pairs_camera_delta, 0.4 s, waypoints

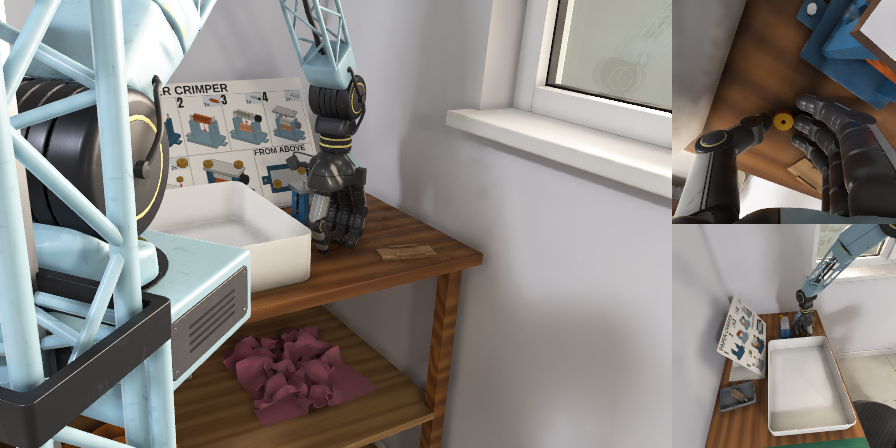R -9 27 1305, -4 93 36, 51 -29 81, 27, tips 0 -27 175, 30 24 178, 0 24 178, -30 23 178. Camera 522, 4 -93 -36

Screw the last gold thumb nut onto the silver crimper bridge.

position x=+0 y=-4 z=-1 grip=-16 thumb thumb_x=+0 thumb_y=+5 thumb_z=-1 index index_x=+0 index_y=-3 index_z=-1 middle middle_x=+0 middle_y=-2 middle_z=+0 ring ring_x=+0 ring_y=-2 ring_z=+0
